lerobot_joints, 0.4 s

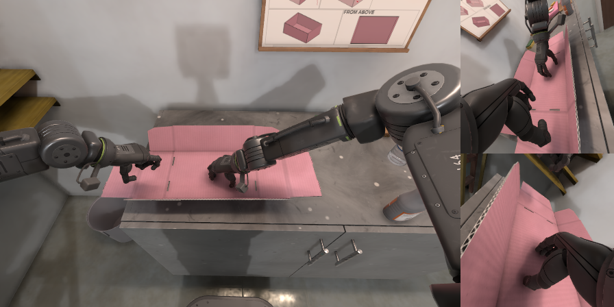R joints 95 14 -134 96 53 -15 50, 470 34 815, 0 0 -100, 44 90 -1, 52, tips 12 12 105, 17 77 106, 4 76 105, -10 81 102, -23 81 89. L joints 103 76 -122 124 84 -36 -6, 423 235 917, 1 1 -100, -62 78 0, 25, tips 13 -13 91, 13 -65 92, 5 -37 63, -8 -33 55, -18 -33 50. Torso joints 719. Base. Head 2 51. Camera 125 3 1384, 63 2 -78, 3 -100 0
{"right_j1.pos": 95.4, "right_j2.pos": 14.1, "right_j3.pos": -133.6, "right_j4.pos": 96.3, "right_j5.pos": 53.5, "right_j6.pos": -14.8, "right_j7.pos": 49.6, "right_grip.pos": 65, "right_thumb_x.pos": 12.4, "right_thumb_y.pos": 11.9, "right_thumb_z.pos": 105.0, "right_index_x.pos": 17.2, "right_index_y.pos": 76.9, "right_index_z.pos": 106.1, "right_middle_x.pos": 3.7, "right_middle_y.pos": 76.4, "right_middle_z.pos": 104.9, "right_ring_x.pos": -10.4, "right_ring_y.pos": 81.0, "right_ring_z.pos": 102.1, "right_little_x.pos": -23.4, "right_little_y.pos": 80.8, "right_little_z.pos": 89.5, "left_j1.pos": 103.4, "left_j2.pos": 76.4, "left_j3.pos": -122.3, "left_j4.pos": 124.1, "left_j5.pos": 84.5, "left_j6.pos": -35.6, "left_j7.pos": -5.5, "left_grip.pos": 31, "left_thumb_x.pos": 13.0, "left_thumb_y.pos": -13.3, "left_thumb_z.pos": 90.7, "left_index_x.pos": 13.2, "left_index_y.pos": -65.2, "left_index_z.pos": 91.5, "left_middle_x.pos": 5.2, "left_middle_y.pos": -36.8, "left_middle_z.pos": 62.6, "left_ring_x.pos": -8.3, "left_ring_y.pos": -33.3, "left_ring_z.pos": 55.0, "left_little_x.pos": -17.9, "left_little_y.pos": -33.0, "left_little_z.pos": 50.0, "t1.pos": 719.2, "forward.pos": 0.0, "left.pos": 0.0, "turn_left.pos": 0.0, "pan.pos": 1.6, "tilt.pos": 51.2}

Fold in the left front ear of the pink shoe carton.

{"right_j1.pos": 93.8, "right_j2.pos": 13.8, "right_j3.pos": -133.9, "right_j4.pos": 95.0, "right_j5.pos": 52.8, "right_j6.pos": -14.7, "right_j7.pos": 49.4, "right_grip.pos": 85, "right_thumb_x.pos": 12.3, "right_thumb_y.pos": -0.1, "right_thumb_z.pos": 104.9, "right_index_x.pos": 17.3, "right_index_y.pos": 80.3, "right_index_z.pos": 105.7, "right_middle_x.pos": 3.7, "right_middle_y.pos": 79.9, "right_middle_z.pos": 105.5, "right_ring_x.pos": -10.3, "right_ring_y.pos": 81.1, "right_ring_z.pos": 102.0, "right_little_x.pos": -23.5, "right_little_y.pos": 81.4, "right_little_z.pos": 89.2, "left_j1.pos": 100.5, "left_j2.pos": 101.2, "left_j3.pos": -120.8, "left_j4.pos": 135.1, "left_j5.pos": 91.0, "left_j6.pos": -44.0, "left_j7.pos": -30.2, "left_grip.pos": 31, "left_thumb_x.pos": 13.3, "left_thumb_y.pos": -13.1, "left_thumb_z.pos": 90.6, "left_index_x.pos": 13.2, "left_index_y.pos": -64.5, "left_index_z.pos": 91.1, "left_middle_x.pos": 5.2, "left_middle_y.pos": -36.7, "left_middle_z.pos": 62.9, "left_ring_x.pos": -8.4, "left_ring_y.pos": -33.4, "left_ring_z.pos": 55.3, "left_little_x.pos": -17.6, "left_little_y.pos": -33.2, "left_little_z.pos": 50.0, "t1.pos": 716.0, "forward.pos": -0.1, "left.pos": 0.0, "turn_left.pos": 0.0, "pan.pos": 1.6, "tilt.pos": 51.2}
